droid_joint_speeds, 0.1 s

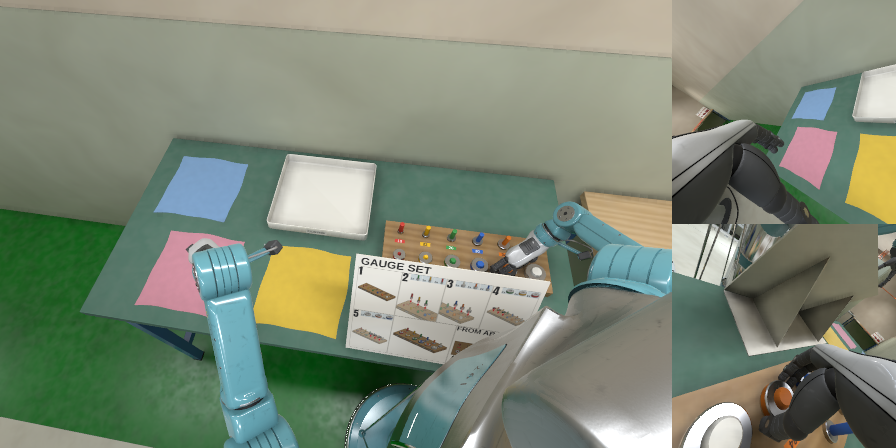R joints -41 37 31 83 93 -73 -109, 121 -488 886, 0 0 -100, 47 88 0, 53, tips 16 13 124, 22 80 125, 4 81 126. L joints 50 1 -29 91 7 -101 29, 559 83 1191, 0 0 -100, -100 0 0, 96, tips 15 12 123, 21 -106 124, 4 -106 125. Torso joints 498. Base. Camera 201 138 1834, 35 -38 -86, -75 -66 -2

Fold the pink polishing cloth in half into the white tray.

[0.00, 0.00, 0.00, 0.00, 0.00, 0.00, 0.00, 0.37, 0.000, 0.000, 0.000, 0.000, 0.000, 0.000, 0.000, 0.000, 0.000, 0.00, 0.00, 0.00, 0.00, 0.00, 0.00, 0.00, 0.00, 0.000, 0.000, 0.000, 0.000, 0.000, 0.000, 0.000, 0.000, 0.000, 0.000, 0.000, 0.000, 0.00]
